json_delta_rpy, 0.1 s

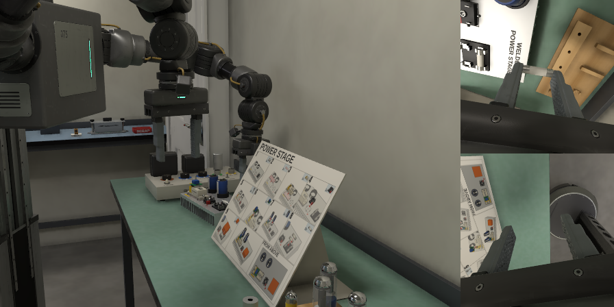R 440 -268 313, 0 0 -100, -82 -58 0, 60. L 524 335 118, -6 -5 -100, 82 57 -8, 37. Base. Camera 648 -1159 490, -12 97 -19, 99 12 -1

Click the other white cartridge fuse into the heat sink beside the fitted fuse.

{"left": {"position": {"x": -7.0, "y": -7.9, "z": -0.9}, "rotation": {"roll": -0.5, "pitch": 0.3, "yaw": -8.4}, "grip": 0.24}}
